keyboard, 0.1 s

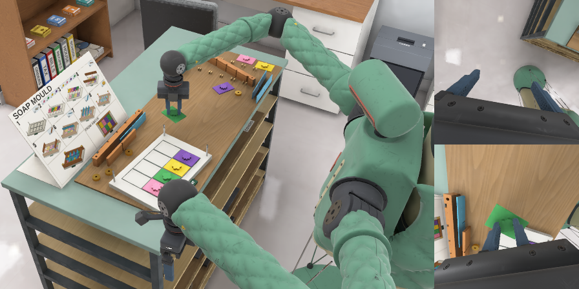R -103 1171 1427, 0 100 0, 100 0 2, 27. L -43 1026 700, 0 100 0, 32 0 95, 110. Base. Camera 1289, 3 68 73, 100 -5 0

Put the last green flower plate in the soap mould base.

R> a4 s26 q3 x27
